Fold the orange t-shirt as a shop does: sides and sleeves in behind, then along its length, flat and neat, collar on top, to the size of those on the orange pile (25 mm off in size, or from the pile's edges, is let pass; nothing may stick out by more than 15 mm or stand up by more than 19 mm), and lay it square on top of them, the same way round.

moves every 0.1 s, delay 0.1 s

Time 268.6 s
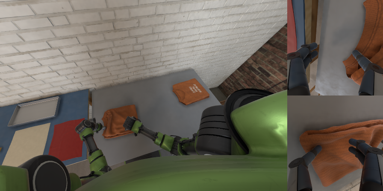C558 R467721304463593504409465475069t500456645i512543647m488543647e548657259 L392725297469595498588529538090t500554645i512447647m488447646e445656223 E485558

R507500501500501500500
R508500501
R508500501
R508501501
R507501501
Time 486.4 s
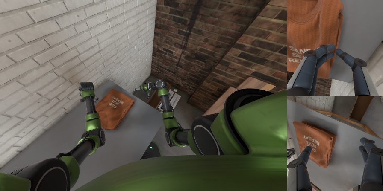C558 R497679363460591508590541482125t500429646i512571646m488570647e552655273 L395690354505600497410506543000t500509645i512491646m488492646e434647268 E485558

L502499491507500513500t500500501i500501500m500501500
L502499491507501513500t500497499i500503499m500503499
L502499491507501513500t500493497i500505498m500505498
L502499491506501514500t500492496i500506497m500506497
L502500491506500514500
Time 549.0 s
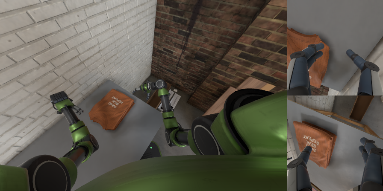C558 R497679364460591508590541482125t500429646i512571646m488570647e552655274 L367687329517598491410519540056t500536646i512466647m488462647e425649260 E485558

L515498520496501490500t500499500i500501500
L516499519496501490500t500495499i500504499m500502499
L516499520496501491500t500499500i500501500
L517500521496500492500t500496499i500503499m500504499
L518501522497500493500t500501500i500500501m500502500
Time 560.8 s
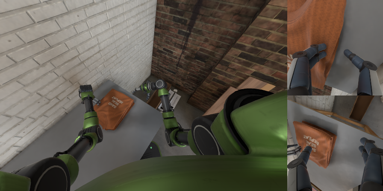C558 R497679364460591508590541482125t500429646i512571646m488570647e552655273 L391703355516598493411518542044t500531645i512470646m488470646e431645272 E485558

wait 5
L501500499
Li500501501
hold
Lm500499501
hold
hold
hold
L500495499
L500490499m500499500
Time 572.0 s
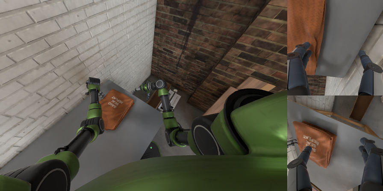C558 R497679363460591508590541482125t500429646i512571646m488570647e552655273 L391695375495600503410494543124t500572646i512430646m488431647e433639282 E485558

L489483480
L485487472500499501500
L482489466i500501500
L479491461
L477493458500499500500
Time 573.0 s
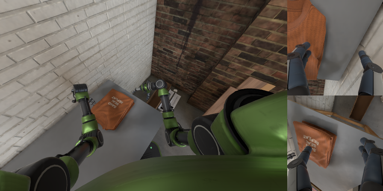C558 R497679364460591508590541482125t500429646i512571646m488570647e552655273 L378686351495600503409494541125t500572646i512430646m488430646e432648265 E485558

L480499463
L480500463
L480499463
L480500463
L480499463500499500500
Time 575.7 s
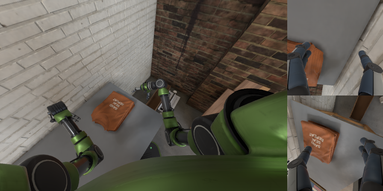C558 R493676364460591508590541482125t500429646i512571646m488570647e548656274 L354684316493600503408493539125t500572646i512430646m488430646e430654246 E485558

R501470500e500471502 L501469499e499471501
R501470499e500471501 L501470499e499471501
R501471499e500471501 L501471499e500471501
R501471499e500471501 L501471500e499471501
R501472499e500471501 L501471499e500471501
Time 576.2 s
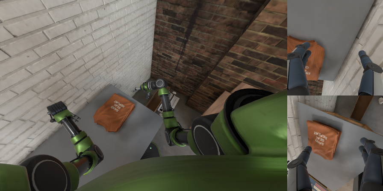C558 R497676366460591508590541482125t500429646i512571646m488570647e551656276 L357685318493600503408493539125t500572646i512430646m488430646e433655247 E485558

R501472499e500471501 L501471499e500471501
R500475499e500471500 L501475499e500471500
R500481499e500475500 L501481499e501475500
hold
hold
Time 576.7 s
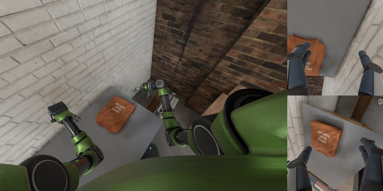C560 R491683356460591507590541483125t500429646i512571646m488570647e546661267 L352691307493600503408493538125t500572646i512430646m488430646e429660237 E485558

hold
hold
hold
hold
hold
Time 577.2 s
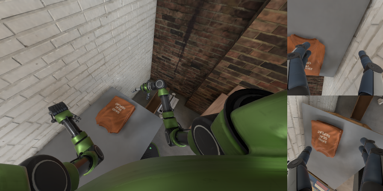C558 R496679358460591507590541483125t500429646i512571646m488570647e551656269 L357687309493600503408493538125t500572646i512430646m488430646e434654239 E485558

hold
hold
R501499499
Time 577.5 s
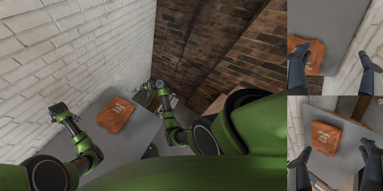C558 R496679358460591507590541483125t500429646i512571646m488570647e551656269 L357687309493600503408493538125t500572646i512430646m488430646e434655239 E485558

done
